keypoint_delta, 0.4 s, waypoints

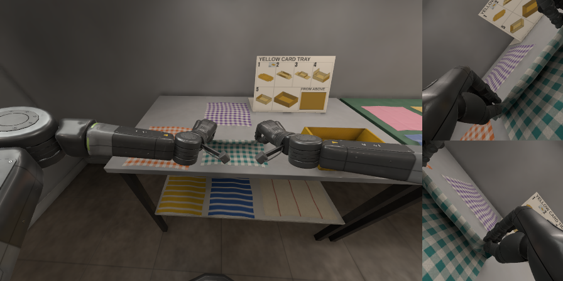R 193 375 435, 2 85 53, -30 -50 81, 0, tips 17 42 124, 23 52 126, 8 50 126, -13 47 121, -28 49 109. L -7 375 443, 3 85 53, -38 50 -78, 0, tips 15 -38 125, 21 -50 125, 3 -47 125, -13 -47 122, -27 -49 109. Base. Head 3 32. Camera 1272, -1 66 75, 100 1 0

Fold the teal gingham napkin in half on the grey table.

R499533455502480532502475528t503537479i495476488m497488493r500500500l500500500 L498533454499480533499475529t502478491i499511496m501505497r500500500l500500500 B500500500
